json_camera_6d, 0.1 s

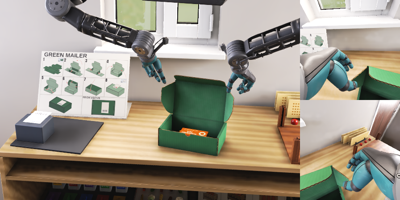R 330 -40 1747, -31 70 65, 88 -4 47, 38, tips 15 21 124, 24 73 125, 6 73 125, -10 40 66. L 48 -86 1847, 45 82 35, 27 24 -93, 39, tips 15 -20 124, 24 -73 125, 6 -73 125, -10 -41 66. Base. Camera 867, 1 -92 -38
{"right": {"position": [0.330, -0.040, 1.747], "rotation": [-0.351, -0.715, 0.604, 0.884, -0.039, 0.466], "gripper": 0.038, "thumb": [0.015, 0.021, 0.124], "index": [0.024, 0.073, 0.125], "middle": [0.006, 0.073, 0.125], "ring": [-0.010, 0.040, 0.066]}, "left": {"position": [0.048, -0.086, 1.847], "rotation": [0.849, -0.516, 0.111, 0.269, 0.244, -0.932], "gripper": 0.039, "thumb": [0.015, -0.020, 0.124], "index": [0.024, -0.073, 0.125], "middle": [0.006, -0.073, 0.125], "ring": [-0.010, -0.041, 0.066]}, "base": [0.000, 0.000, 0.000]}

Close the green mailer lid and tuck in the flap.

{"right": {"position": [0.342, -0.042, 1.746], "rotation": [-0.476, -0.698, 0.535, 0.803, -0.097, 0.588], "gripper": 0.038, "thumb": [0.015, 0.020, 0.124], "index": [0.024, 0.073, 0.125], "middle": [0.006, 0.073, 0.125], "ring": [-0.010, 0.040, 0.065]}, "left": {"position": [0.039, -0.089, 1.855], "rotation": [0.883, -0.470, -0.020, 0.116, 0.259, -0.959], "gripper": 0.039, "thumb": [0.015, -0.020, 0.124], "index": [0.024, -0.073, 0.126], "middle": [0.006, -0.073, 0.125], "ring": [-0.010, -0.041, 0.066]}, "base": [0.000, 0.000, 0.000]}
